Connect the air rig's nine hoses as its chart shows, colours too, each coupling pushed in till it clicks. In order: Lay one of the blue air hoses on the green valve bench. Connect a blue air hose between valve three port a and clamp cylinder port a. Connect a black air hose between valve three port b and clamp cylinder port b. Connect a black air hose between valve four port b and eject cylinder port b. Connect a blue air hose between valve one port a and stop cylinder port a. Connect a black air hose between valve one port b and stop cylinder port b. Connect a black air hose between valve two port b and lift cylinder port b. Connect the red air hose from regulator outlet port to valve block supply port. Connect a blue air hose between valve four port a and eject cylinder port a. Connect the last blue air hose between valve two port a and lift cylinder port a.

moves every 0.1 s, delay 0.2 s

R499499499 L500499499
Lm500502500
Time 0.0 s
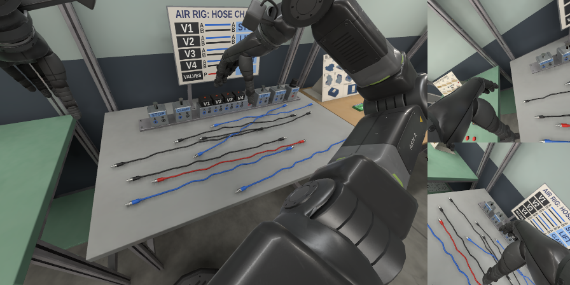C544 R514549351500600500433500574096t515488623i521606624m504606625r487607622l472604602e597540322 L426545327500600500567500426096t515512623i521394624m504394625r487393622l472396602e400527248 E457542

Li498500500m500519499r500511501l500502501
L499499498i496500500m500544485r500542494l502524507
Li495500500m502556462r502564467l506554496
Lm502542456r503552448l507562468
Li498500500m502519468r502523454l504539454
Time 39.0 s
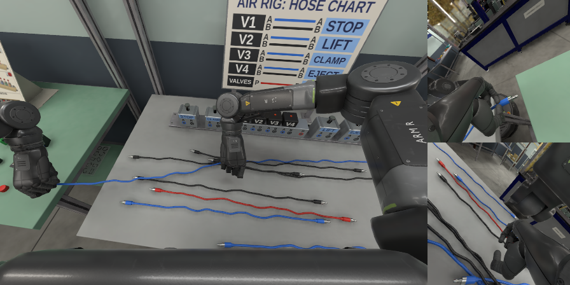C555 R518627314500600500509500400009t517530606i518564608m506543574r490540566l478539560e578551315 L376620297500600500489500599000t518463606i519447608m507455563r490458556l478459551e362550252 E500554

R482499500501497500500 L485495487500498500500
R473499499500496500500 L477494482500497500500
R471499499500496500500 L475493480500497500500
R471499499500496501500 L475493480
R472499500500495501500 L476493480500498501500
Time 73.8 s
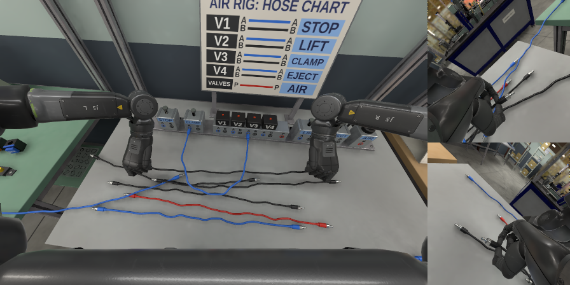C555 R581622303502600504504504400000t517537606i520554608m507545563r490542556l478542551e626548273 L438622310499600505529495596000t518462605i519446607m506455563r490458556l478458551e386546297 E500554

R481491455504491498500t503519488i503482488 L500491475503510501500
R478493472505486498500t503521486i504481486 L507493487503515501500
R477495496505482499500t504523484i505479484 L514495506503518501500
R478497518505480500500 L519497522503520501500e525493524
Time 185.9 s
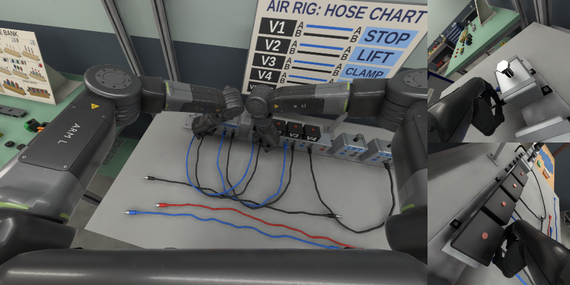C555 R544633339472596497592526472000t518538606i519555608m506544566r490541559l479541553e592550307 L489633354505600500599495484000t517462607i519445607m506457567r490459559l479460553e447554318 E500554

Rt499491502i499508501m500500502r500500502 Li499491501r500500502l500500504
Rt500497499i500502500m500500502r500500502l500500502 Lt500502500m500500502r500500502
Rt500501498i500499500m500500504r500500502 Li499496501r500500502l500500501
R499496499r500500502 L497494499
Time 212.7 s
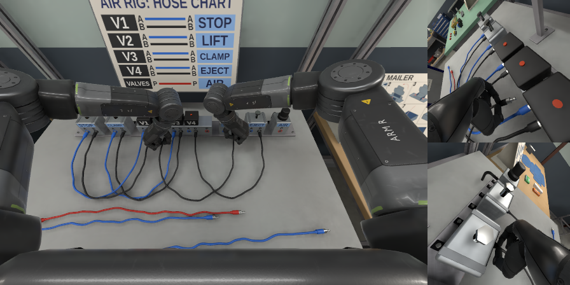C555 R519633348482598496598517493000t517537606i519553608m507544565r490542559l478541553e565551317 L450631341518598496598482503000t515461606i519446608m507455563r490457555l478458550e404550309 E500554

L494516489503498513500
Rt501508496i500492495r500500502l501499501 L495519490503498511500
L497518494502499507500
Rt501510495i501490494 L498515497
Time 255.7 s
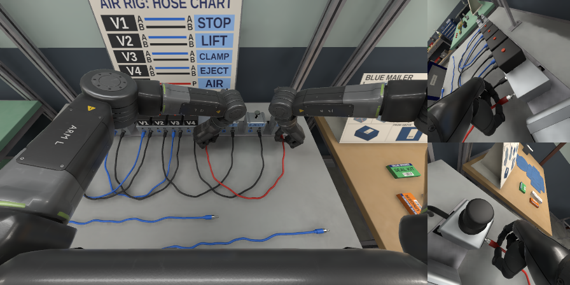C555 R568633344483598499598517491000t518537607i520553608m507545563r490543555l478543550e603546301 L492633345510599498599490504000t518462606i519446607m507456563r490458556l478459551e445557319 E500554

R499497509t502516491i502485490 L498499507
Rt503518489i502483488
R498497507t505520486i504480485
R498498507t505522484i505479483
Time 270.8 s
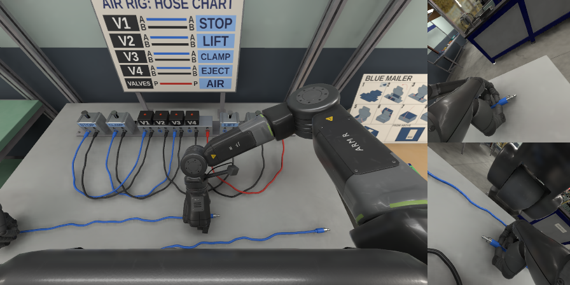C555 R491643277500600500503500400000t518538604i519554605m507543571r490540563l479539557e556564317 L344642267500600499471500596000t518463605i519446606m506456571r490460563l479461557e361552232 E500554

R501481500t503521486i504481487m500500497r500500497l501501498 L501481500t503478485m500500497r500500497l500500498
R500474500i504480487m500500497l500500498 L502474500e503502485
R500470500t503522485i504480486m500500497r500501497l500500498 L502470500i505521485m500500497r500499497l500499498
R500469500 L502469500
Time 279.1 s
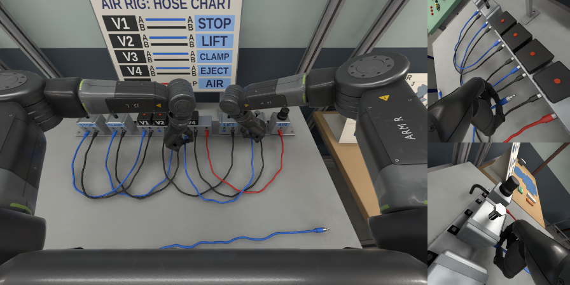C555 R537633350494600495600505494000t516539605i519555609m507545563r490543556l478542551e572547316 L474622336541591500591459506000t518462606i519446608m506455563r490457556l478459551e407552312 E500554

R499499496
hold
hold
hold
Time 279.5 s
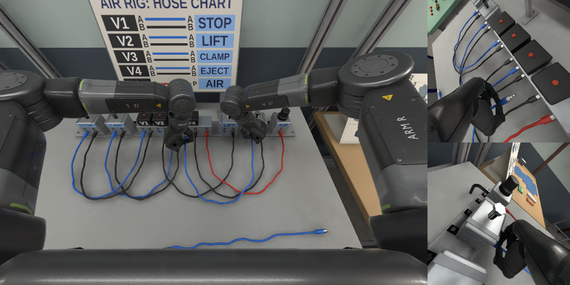C555 R537633348494600496600506494000t516539606i519554608m507545563r490543556l478542551e573547315 L474622335541591499591459506000t518462606i519446608m506455563r490457556l478459551e407552311 E500554

hold
Rt504521486i505480484r500500501l501499501
Rt503510494i502491492m500500503r500500503
Rt502496500i500505498m500497507r500499505l501498504
Rt501491502i499510499m500497509r500498505l501498505
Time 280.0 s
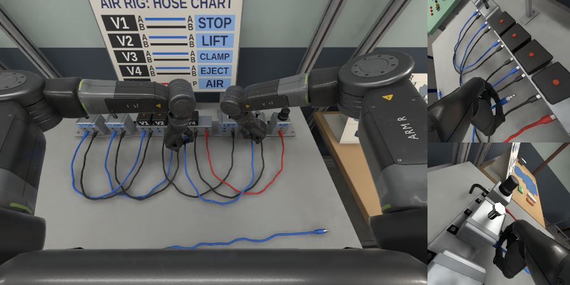C555 R537633348494600495600506494000t517539606i520554608m507545564r490543557l478542551e573547315 L474622335541591499591459506000t518462606i519446608m506455563r490457556l478459551e407552311 E500554

Rt500489503i497511500m500499508r500499504
Rt499492502i497509501
Rt499498499i497507501r500500502l500500502
Rr500500502
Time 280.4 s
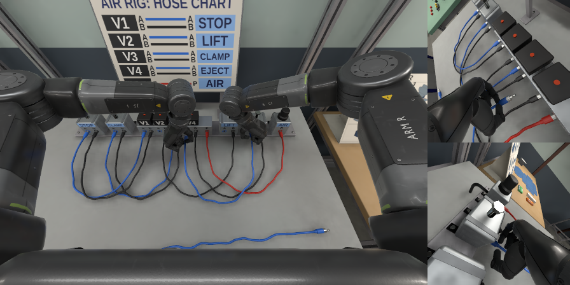C555 R537633348494600495600506494009t518529608i519563607m507543573r490542562l479539556e573547316 L474622335541591500591459506000t518462606i519446608m506455563r490457556l478459551e407552311 E500554

R502495498t500501499i498504501r500500502l500500502 L501499499500500503500
R503486497500501500500r500500502l500500502 L501498501499500506500
R504475491500504502500i498502501 L502498503499500510500
R505467481501508504500i500498500r500499501 L501500503499500511500
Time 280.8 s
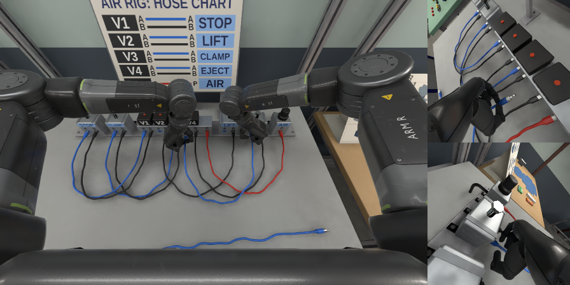C555 R537631347494600495600505494011t517530606i517568608m507543574r490542564l478539558e573546315 L474622335538593499592462506000t518462606i519446608m506455563r490457556l478459551e409551312 E500554

R508470472501513506500i500497500e528479490 L501503503500501511500e513499506
R511477469502517506500i500497500r500499501 L501505503500500511500
R513487471502520505500i500498500 L501507504500500512500
R514493475502521504500 L501510506499500512500e528500508
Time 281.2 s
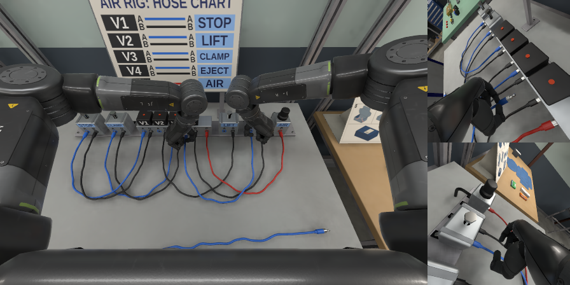C555 R539620339488599499597512479010t518529606i517566608m507543574r490541566l478539559e582538312 L474623337524597498597476506000t518462606i519446608m506455563r490457556l478459551e416551315 E500554

R514496478502521503500 L501513506499500511500e528498507
R514497478503521503500 L500513507499500510500e528496506
R514498479503521502500 L500513505500500509500
R514499479503521502500 L499512505500500509500
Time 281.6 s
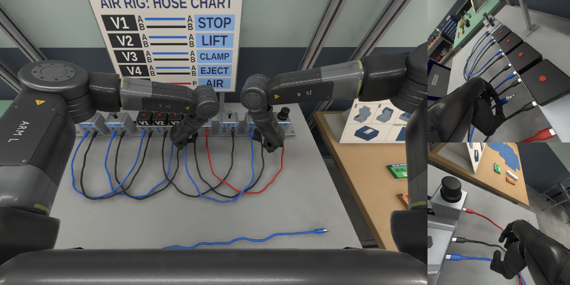C555 R544619330484598507587518454009t517530606i517565608m507543574r490540566l478539559e592538307 L473628339509600497599491506000t518462606i519446608m506455563r490457556l478459551e427551318 E500554

R511499484502516501500 L500510503500500507500
R505499491501509501500
R501499497500503500500
hold
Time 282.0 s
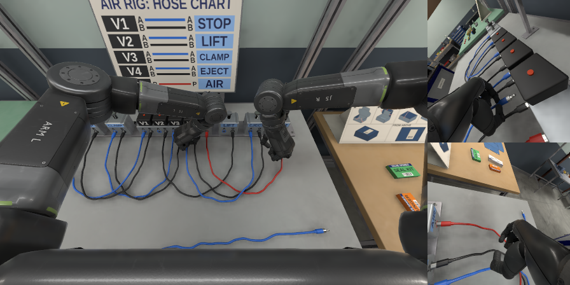C555 R549619325484598514574521437009t517530606i517565608m507543574r490540566l478539559e599538303 L473633342500600497600500507000t518462606i519446608m506455563r490457556l478459551e433553319 E500554

hold
hold
R499499499 L499500503500501500500
L499501507
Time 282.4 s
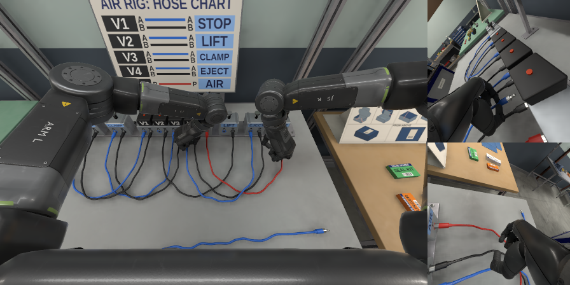C555 R549619325484598513574521436009t517530606i517565608m507543574r490540566l478539559e599538303 L473633341500600497600500507000t518462606i519446608m506455563r490457556l478459551e433553319 E500554

L499502509
L499501508
L499500508
L499499508
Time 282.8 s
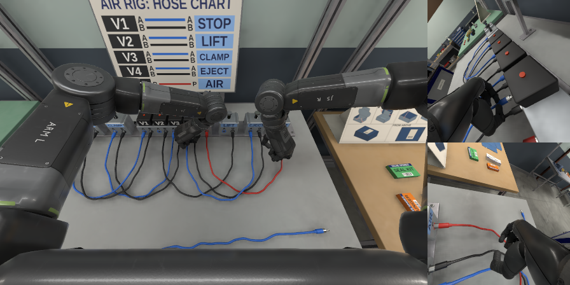C555 R549619325484598513574521436009t517530606i517565608m507543574r490540566l478539559e599538303 L473633345500600497600500506000t518462606i519446608m506455563r490457556l478459551e434554319 E500554

L499498508
L499498507501500500500
hold
L499499505
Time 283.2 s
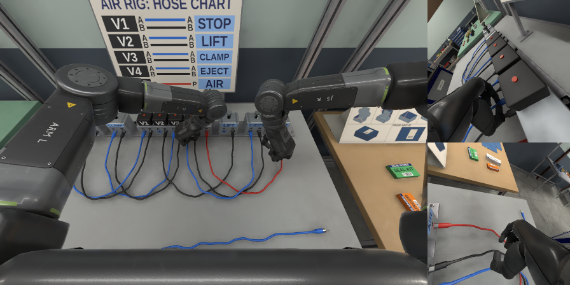C555 R549619325484598513574521436009t517530606i517565608m507543574r490540566l478539559e599538304 L473633347500600496600500506000t517462606i519446608m506455563r490457556l478459551e435554319 E500554

hold
hold
hold
L499498505
L500498509
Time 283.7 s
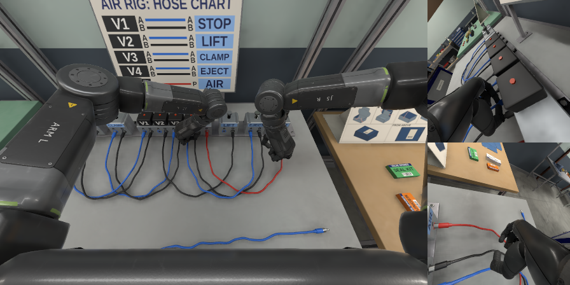C555 R549619325484598513574521436009t517530606i517565608m507543574r490540566l478539559e599538304 L473633348500600497600500505000t517462606i519446608m506455563r490457556l478459551e436554319 E500554

L500498512
L500498513
hold
L500499512i506523483
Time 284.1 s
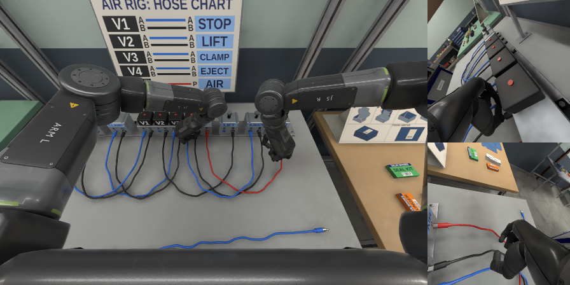C555 R549619325484598514574521436009t517530606i517565608m507543574r490540566l478539559e599538305 L473633350500600496600500506000t515462606i519446608m506455563r490457556l478459551e437554320 E500554

hold
hold
L500499509
hold
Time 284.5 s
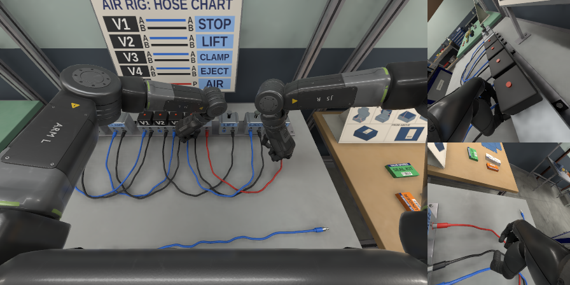C555 R549619325484598514574521436009t517530606i517565608m507543574r490540566l478539559e599538304 L473633351500600497600500506000t515462606i519446608m506455563r490457556l478459551e437554320 E500554

hold
L500499505
L500499502
L501500499
L501500496
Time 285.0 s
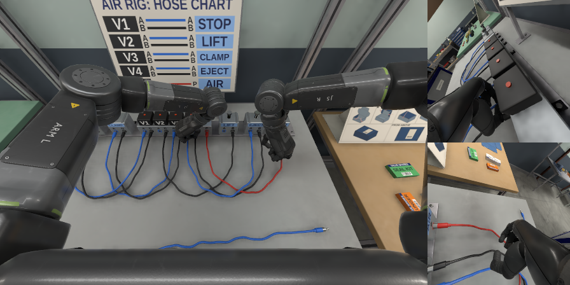C555 R549619325484598513574521436009t517530606i517565608m507543574r490540566l478539559e599538304 L473633350500600498600500506000t516462606i519446608m506455563r490457556l478459551e437554320 E500554

hold
hold
hold
Lt505477484
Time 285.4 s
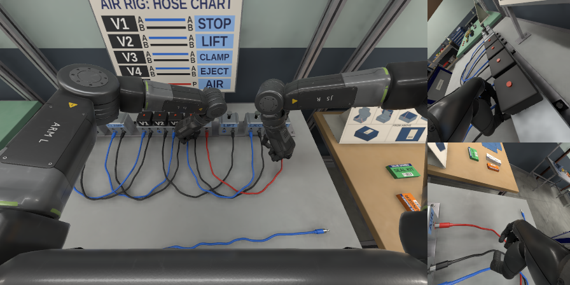C555 R549619325484598513574521436009t517530606i517565608m507543574r490540566l478539559e599538303 L473633349500600498600500506000t516462606i519446608m506455563r490457556l478459551e436554319 E500554

Lt504483490i504516488m500500502r500501502l500501501
Lt503497497i501502496m500501507r500502506l501502506
Lt502507500i499491499m500501506r500501506l501502505
Lt502509501i499489500m500501508r500502508l500501504
Lt501510501i498489500r500501505l500500502
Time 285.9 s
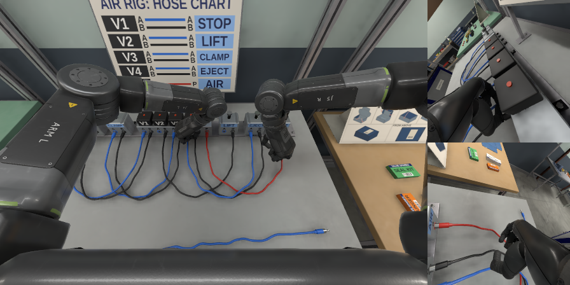C555 R549619325484598513574521436009t517530606i517565608m507543574r490540566l478539559e599538303 L473633349500600497600500506000t517463605i519444607m506456568r490459561l479461555e436554319 E500554

Lt501509502i499491501r500501503l500500502
Lt500508502i499494501m500500502r500500501
R500499499 L499500499i499499500r500500501l500500502
R504500493500503499500 L500492498i500501501
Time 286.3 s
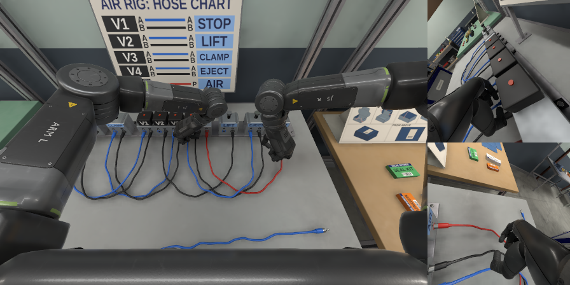C555 R549619325484598513574521436009t517530606i517565608m507543574r490540566l478539559e599538303 L473633349500600497600500506010t517470605i517433607m506457573r490460565l478461558e436554319 E500554

R508501487499507499500 L500483495500499499500i500502500
R511501483499509499500 L497472486500495496500i500503500
R511501482499510498500 L493468477501491493500t500497500e473475496
R511501481498510498500 L489475470501486493500t500496500i500502500e473475495
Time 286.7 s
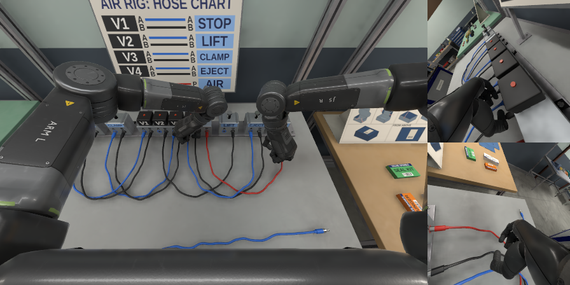C555 R551620322486598513571520432009t517530606i517565608m507543574r490540566l478539559e602539301 L473629348501600497600499506015t518475607i517433608m506457574r490460566l478461559e433550318 E500554

R511502480498510498500 L485486467501482495500t500496499e474483494
R512502480498510498500 L482496467500480498500e476493494
R512502481498510498500 L482498469500479499500e474500493
R512502481498510499500 L482500470500479500500e476501493
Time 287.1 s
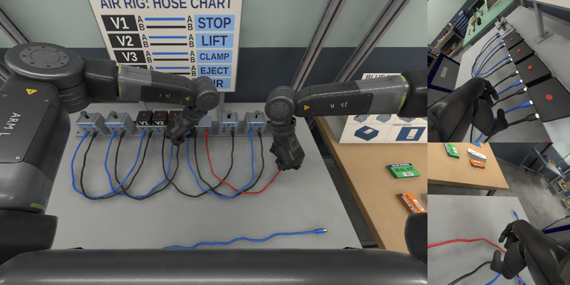C555 R556620315490599513562517423009t517530606i517565608m507543574r490540566l478539559e607539298 L469621337509600500596491525010t518471607i517435608m506457574r490460566l478461559e422543317 E500554

R512503480498510499500 L482501470499478501500
R513502480498511499500 L481501470499479501500
R512502480497511498500 L482501471499479501500
R512502481497510499500 L481502471499479501500
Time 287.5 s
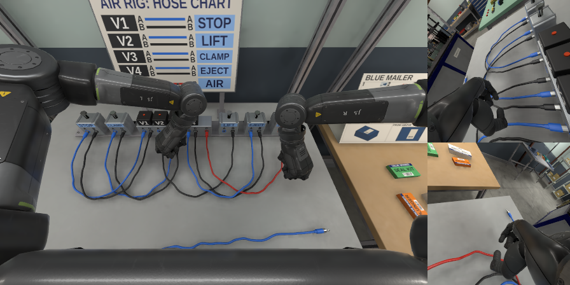C555 R560621308493599512551514415009t517530606i517565608m507543574r490540566l478539559e612541293 L462621326508600503585491551010t518471606i518436608m506457574r490460566l478461559e413543314 E500554

R512502480498510499500 L482502472499479501500
R513502481498510499500 L481502472499479501500
R513502480498510499500 L482502472499479501500
R513502480497510499500 L481503472498479501500
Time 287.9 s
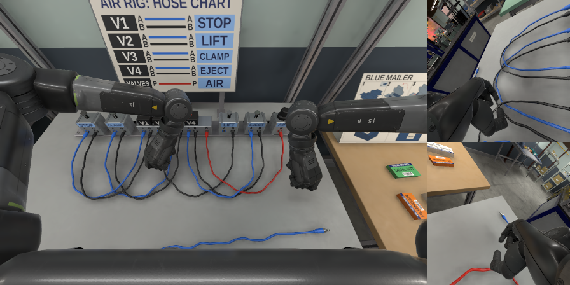C555 R566623300496599509538510408009t517530606i517565608m507543574r490540566l478539559e618542286 L455622315506600504568492573010t518471606i518436608m506457574r490460566l478461559e403545309 E500554

R512502480497511499500 L481503472498479501500
R512502481497511499500 L481503472498479501500
R512503481498510499500 L482503472498480501500
R513503481498510499500 L482503472498480501500
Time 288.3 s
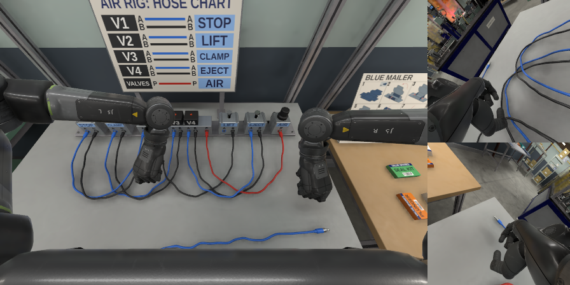C555 R571624293498600506525507403009t517530606i517565608m507543574r490540566l478539559e623544279 L448623305503600504545495589010t518471606i518436608m506457574r490460566l478461559e392546303 E500554

R513502480498510499500 L482503473498479501500
R513502481497510500500 L481503473498479501500
R512502481497510500500 L481503473498479501500
R512502482497510500500 L481503473498479500500
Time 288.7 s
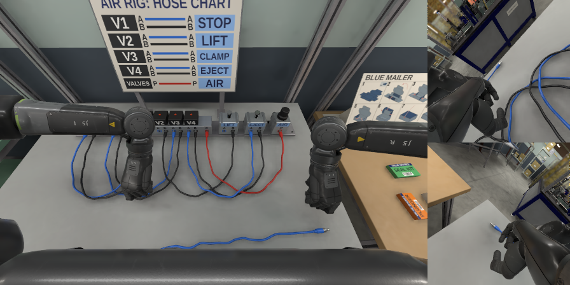C555 R576625286500600504512504401009t517530606i517565608m507543574r490540566l478539559e628546270 L441625295501600502519497598010t518471606i518436608m506457574r490460566l478461559e381548293 E500554

R511502483498509499500 L483503475498481500500
R508501489499506499500 L488502483499488500500
hold
L499500500500499500500
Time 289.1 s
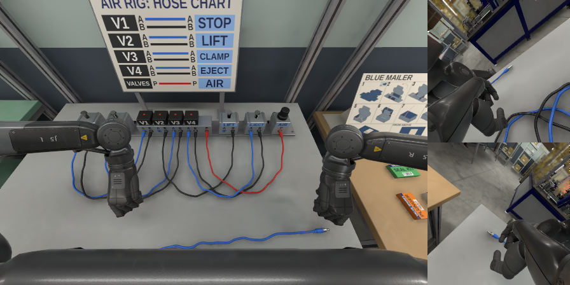C555 R580626279500600500499500400009t517530606i517565608m507543574r490540566l478539559e632548261 L434626285500600500493500600010t518471606i518436608m506457574r490460566l478461559e372550280 E500554

hold
hold
hold
hold
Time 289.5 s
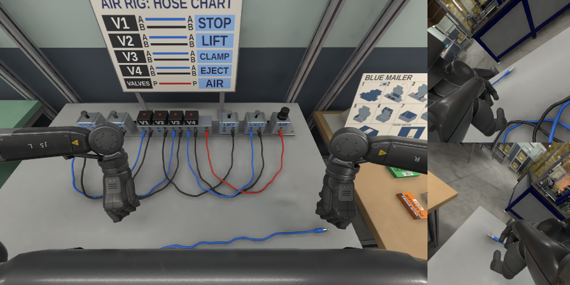C555 R581626278500600500498500400009t517530606i517565608m507543574r490540566l478539559e632548261 L433626284500600500490500600010t518471606i518436608m506457574r490460566l478461559e371550279 E500554

hold
L499499501
hold
hold
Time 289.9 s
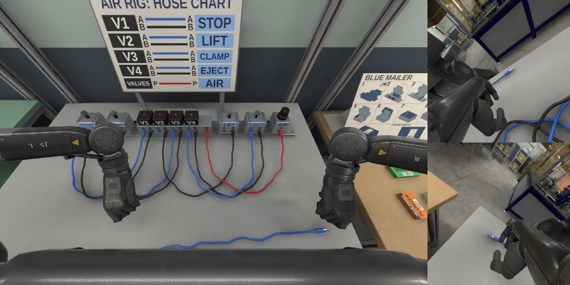C555 R581626278500600500498500400009t517530606i517565608m507543574r490540566l478539559e632548261 L433626284500600500490500600010t518471606i518436608m506457574r490460566l478461559e371550279 E500554

L500500500
hold
B496500503
B484501512
B469501524
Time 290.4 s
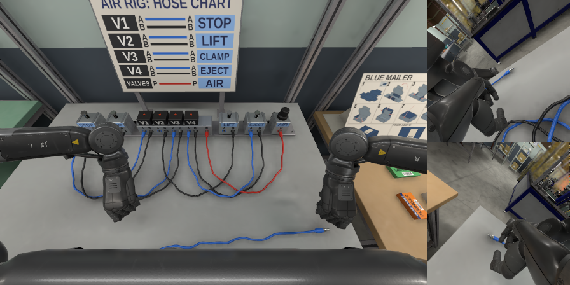C555 R581626278500600500498500400009t517530606i517565608m507543574r490540566l478539559e632548260 L433626284500600500490500600010t518471606i518436608m506457574r490460566l478461559e371550279 E500554

R499498494 B459502533
B455502535
B460502531
B473501521
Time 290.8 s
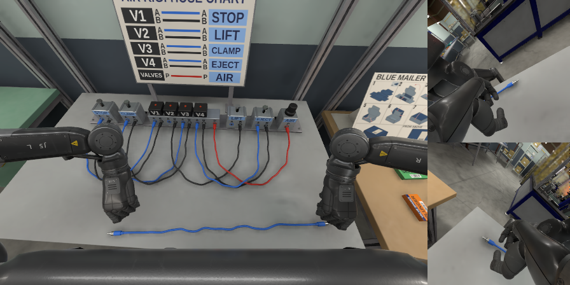C555 R581626278500600501498501400009t517530606i517565608m507543574r490540566l478539559e632548260 L433626284500600500490500600010t518471606i518436608m506457574r490460566l478461559e371550279 E500554

hold
hold
hold
hold
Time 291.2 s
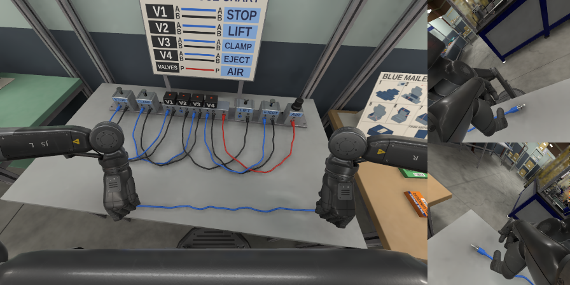C554 R581626280500600500498500400009t517530606i517565608m507543574r490540566l478539559e632548263 L433626286500600500490500600010t518471606i518436608m506457574r490460566l478461559e372550281 E500554

hold
hold
hold
hold
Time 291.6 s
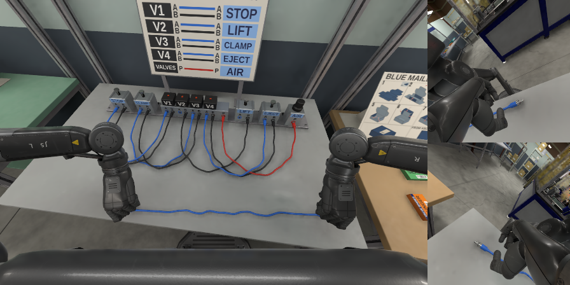C555 R581626278500600500498500400009t517530606i517565608m507543574r490540566l478539559e632548261 L433626284500600500490500600010t518471606i518436608m506457574r490460566l478461559e371550279 E500554

hold
R500513501500501500500e499506502 L500513501500504500500
R500526500e498511506 L500526499500508500500
R500534500499502500500 L501533498499509500500
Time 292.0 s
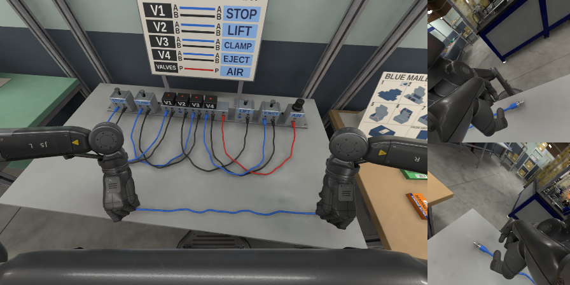C555 R581627278500600500498500400009t517530606i517565608m507543574r490540566l478539559e632549261 L433627284500600500492500600010t518471606i518436608m506457574r490460566l478461559e372550280 E500554

R500531501 L501530499500507500500
R500526501 L500525499500504500500
R500519500e499510503 L499519499500502500500
R500510499 L499510499500501500500
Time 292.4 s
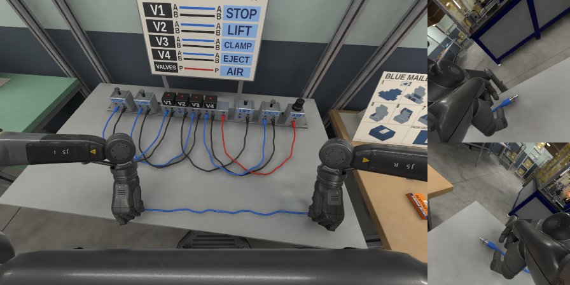C555 R581640278500600499496499400009t517530606i517565608m507543574r490540566l478539559e630553265 L434639284500600500502500600010t518471606i518436608m506457574r490460566l478461559e375555285 E500554

hold
R500501500 L500501500
Lt500499499i500502499r500500499
Lt500495498i501506498m500500497r500500497l501500498
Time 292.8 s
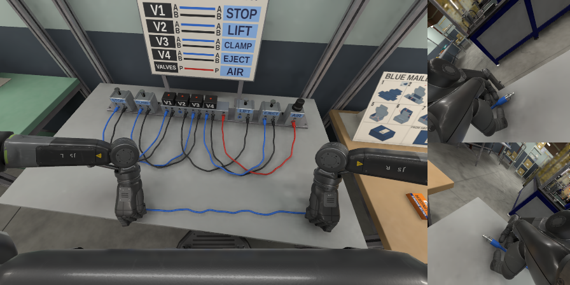C555 R581642278501600499496499400009t517530606i518564607m507543574r490540566l478539559e630555266 L434642284500600500503500600009t518471606i518436607m506457574r490460566l478461559e376557286 E500554

Rt500504500i500496501 Lt501489495i502511495
Lt502481491i503518491m500500497r500500497l501500497
Lt503480490i504518490m500500497r500500497
Rt500503501i500496501 Lt502486494i502512494m500500497r500500497l501500498
Ri500496501 Lt501490496i501509496m500500497r500500497l501499498
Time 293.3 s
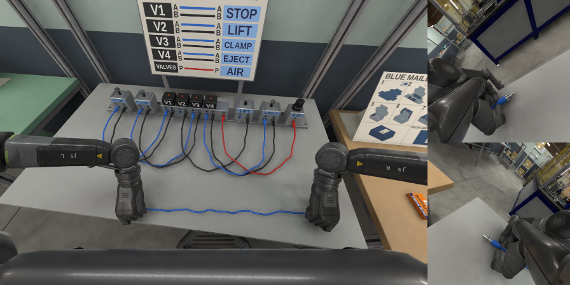C555 R581642278501600499496499400005t517533606i518561607m507543574r490540566l478539559e630555266 L434642284500600500502500600000t518462603i520445604m506457571r490460563l479461557e376557286 E500554

Rt500502500i500496500 Lt500495498i501507498m500500497r500500497l500499498
Rt500502500i500495501 Lt501492497i501509497m500500497l500500498
Rt501502498i501496498 Lt501489494i500512494m500500497r500499497l500500498
Rt501511493i502489493m500500498r500500497l501500498 Lt501486492i501514492m500500497l500499498
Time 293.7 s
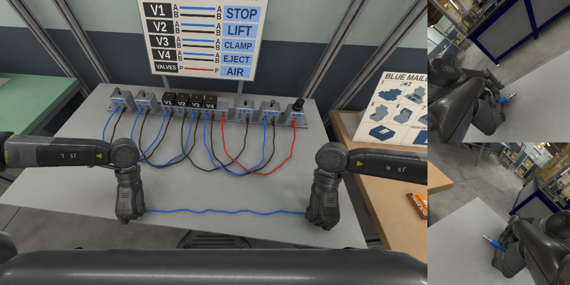C555 R581642278501600499496499400001t517535606i518558607m507543574r490540566l478539559e630555266 L434642284500600500502500600000t518462604i521444606m506457567r491460559l479460554e376557286 E500554

Rt503521486i504481486m500500497 L500500501t502483490i502516490m500499498
R500497501t503522485i505480486m500500497r500500497l501500497 L500497501t503481489i504518489r499499499l500499499
R500490501t503521487i504481488m500500497r500500497 L500490501t503479487i504520487m500499499l500499499
R500481500m500500497l501500498 L500482500t503480487i504519487m500499499r499499499
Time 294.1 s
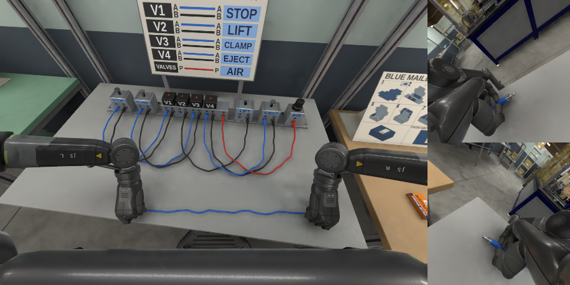C555 R581642278501600499496499400000t518538604i519554605m507543571r490540563l479539557e630555266 L434642284500600500502500600000t518461605i519445607m506456564r490459557l479459552e376557286 E500554

R499474500m500500497r500500497l500500498 L500474500t502484490i503516490m500499498r500499499l500499499
R499470499t503522485i505480486m500500497r500500497l500500498 L500471499t502488493i503513493r500499498l500499498
R498469500 L501469500t501490495i502510495r500499499l500500499
R499476500m500500497r500501497l500501498 L501476499t502488493i503512493r500499499e498488497
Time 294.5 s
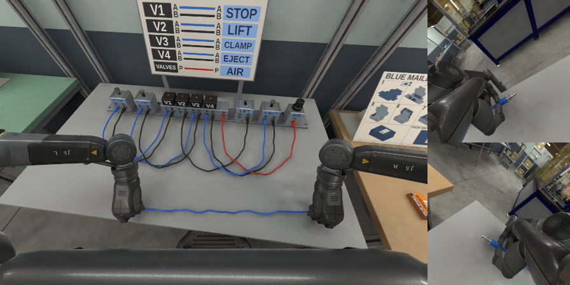C555 R581635278500600500496500400000t518538605i519554607m507543568r490540561l479540555e631553262 L434635284500600500503500600000t518461605i519445607m506455562r490458556l478458551e374553284 E500554

R499487500 L501487500t501489494i502511494m500500501r500499500
R500496500500500500500 Lt502489494l500500501
Ri505479485m500501498r500501498l500501498
hold
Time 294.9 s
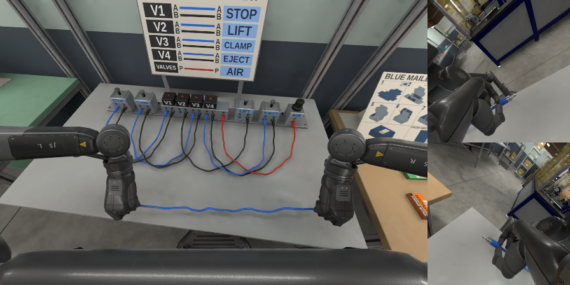C555 R580627278500600500496500400000t518538605i519554607m507543565r490541558l478540553e632551260 L434627284500600500502500600000t517462606i520445608m506455562r490457555l478458550e373550283 E500554

hold
Rt503523484m500501499r500502499
R497495505500499499500 L498495508501503501500
R492487515501496497500 L495487521502507503500
